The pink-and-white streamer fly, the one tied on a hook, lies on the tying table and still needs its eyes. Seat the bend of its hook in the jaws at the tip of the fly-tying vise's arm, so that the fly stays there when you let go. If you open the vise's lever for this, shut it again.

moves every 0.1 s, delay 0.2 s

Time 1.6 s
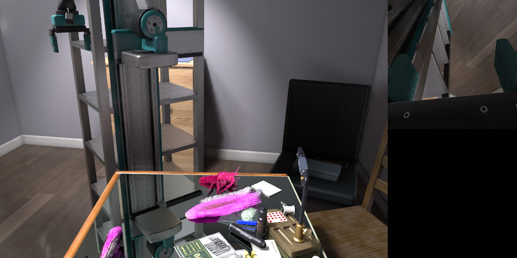C520 R401529527500600500417500444094e447423554

hold
R507501495500501498500
R519503488500503495500
R532505480501506491500
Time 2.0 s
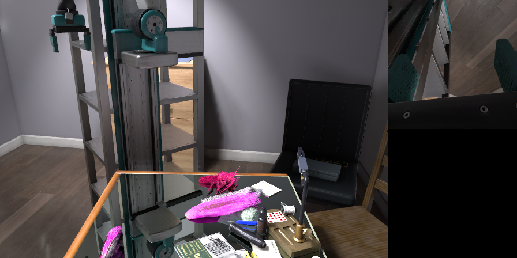C520 R403529526502600500416502445094e447423554

R542507474501507489500
R547509469501508487500
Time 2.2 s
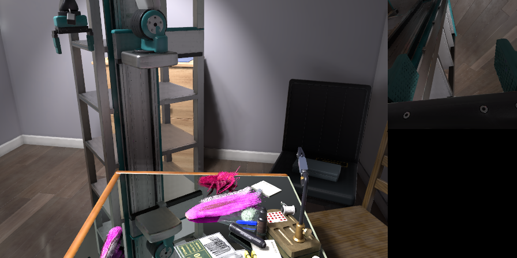C520 R408530522507600500415506448094e447423553

R547509469500508486500
R548510468500509486500
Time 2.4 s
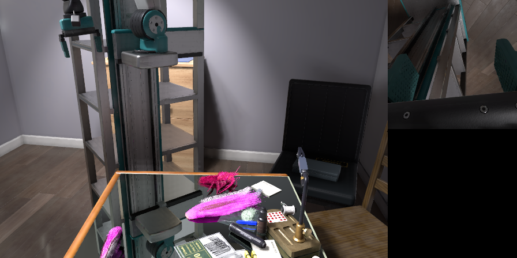C520 R418532516515599501413514453094e447423550

R548510469500509486500
R548511469500509486500
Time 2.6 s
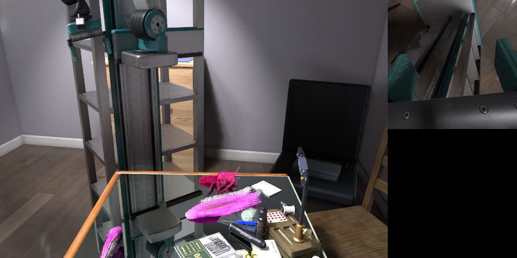C520 R430535508527596500412525460094e445424546

R546512469501508486500
R547513468500508486500
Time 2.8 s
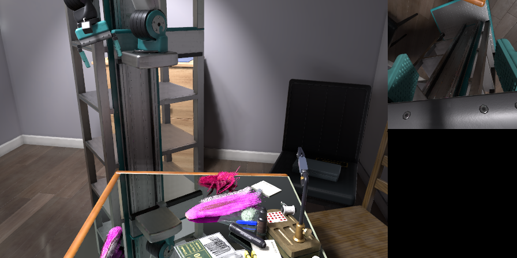C520 R438536503534594499412532465094e443426541

R547513468500509486500
R548513468500509486500
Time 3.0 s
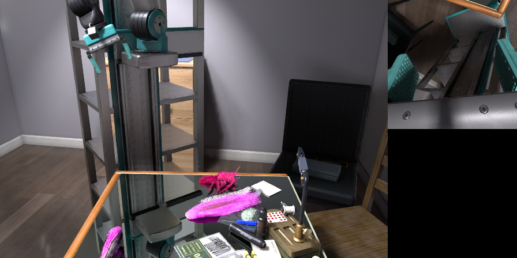C520 R447539497543590497414540470094e441428534

R547513468500509486500
R546514468500509486500
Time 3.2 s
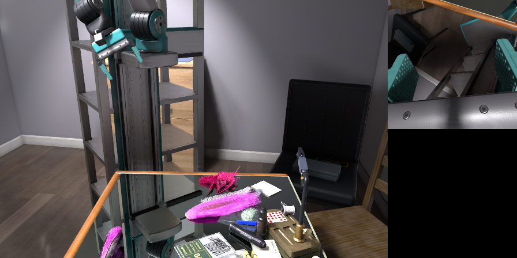C520 R460543488553584494417551477094e440432527

R545514469500509486500
R545514468500509486500
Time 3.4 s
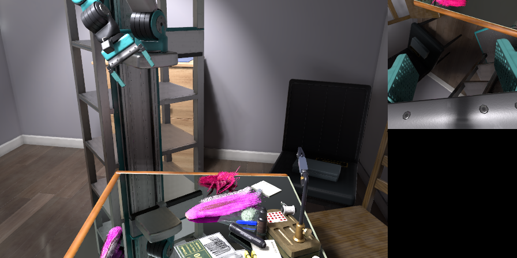C520 R467545484559580492420557481094e440436518

R545514468500509486500
R544515468500509486500
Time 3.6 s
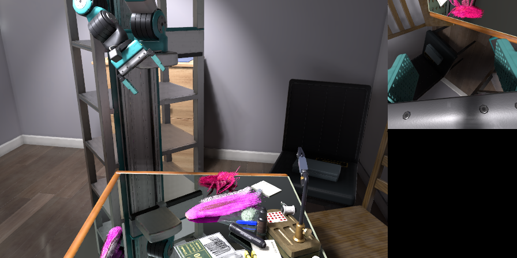C520 R479549475568573488426566488094e441442510

R544516468500509487500
R545516468500509487500
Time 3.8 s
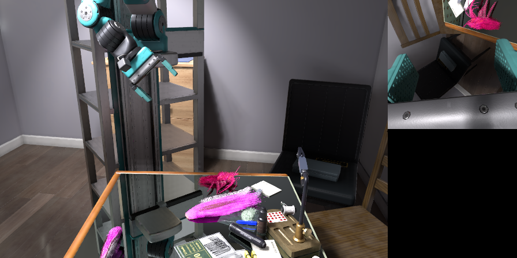C520 R488552469573566484432573493094e443448502

R545516468500509486500
R544516468500509486500
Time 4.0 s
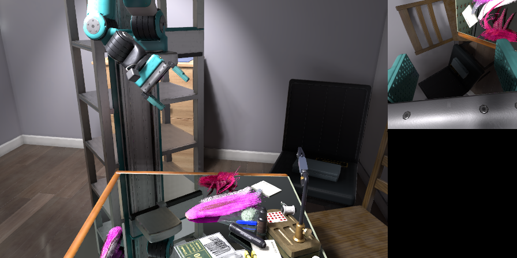C520 R498555462578559480439579497094e446456495

R543516468500509486500
R543516468500509486500
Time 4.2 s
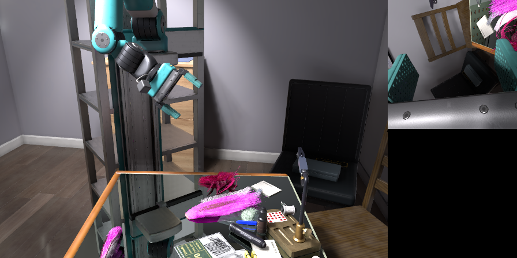C520 R505558457581553476445584500094e451464488

R544517468500510486500
R543517469500509487500
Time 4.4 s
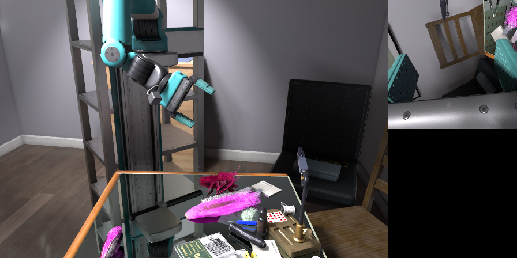C520 R514561451585545471454589504094e457473483

R543518469500509487500
R542518469500509486500
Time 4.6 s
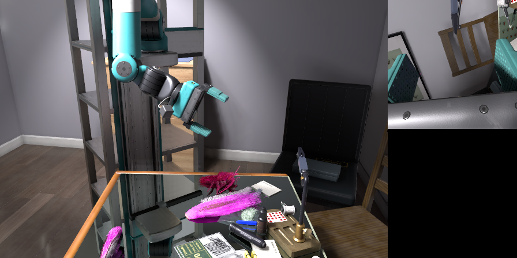C520 R526566443587536465465593508094e463481479

R544519469500510486500
R542518470500510487500
